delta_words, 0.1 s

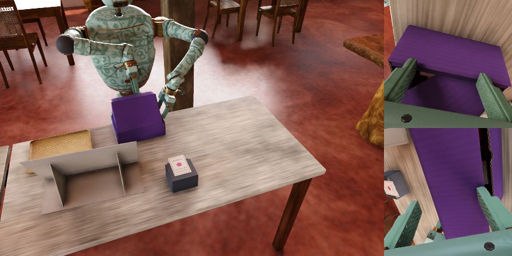R -284 810 1289, 22 82 -53, -30 58 76, 75. L -160 927 1271, -40 90 -15, 37 0 -93, 80. Base. Camera 1020, 1 63 77, 100 -1 0

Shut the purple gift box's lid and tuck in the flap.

R down 36 tipaway 0 close 5 L left 1 down 4 tipaway 1 B500500500
